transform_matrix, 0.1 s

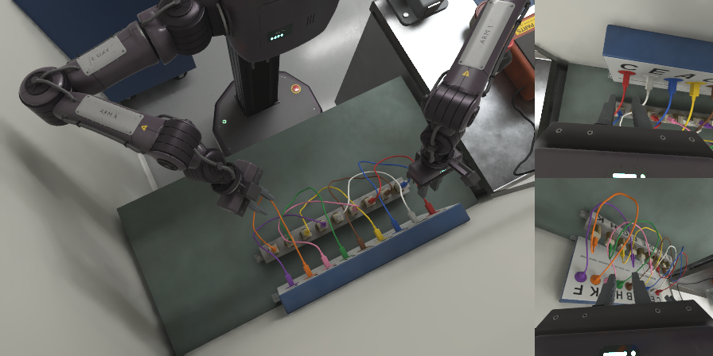R 464 -232 258, 47 40 -79, -64 76 0, 26. L 602 144 222, 42 1 -91, 6 -100 1, 26. Base. Camera 587 -283 1143, -19 9 -98, 44 90 0
right matrix: -0.603 -0.645 0.470 0.464 -0.509 0.764 0.396 -0.232 -0.615 0.000 -0.789 0.258; gripper: 0.026
left matrix: 0.906 0.061 0.419 0.602 0.061 -0.998 0.014 0.144 0.419 0.013 -0.908 0.222; gripper: 0.026
base: 0.000 0.000 0.000

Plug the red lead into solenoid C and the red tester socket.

right matrix: -0.603 -0.644 0.470 0.465 -0.509 0.765 0.395 -0.232 -0.614 -0.001 -0.789 0.258
left matrix: 0.899 0.192 0.394 0.558 0.190 -0.981 0.043 0.149 0.394 0.036 -0.918 0.223
